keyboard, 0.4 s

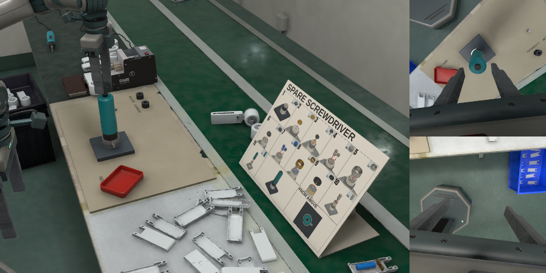R -386 660 714, 0 100 0, 19 0 -98, 128. L -298 655 1245, 0 100 1, 16 -1 99, 62. Base. Camera 897, 0 56 83, 100 0 0

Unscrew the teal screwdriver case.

L> d1 f45 s1 x4
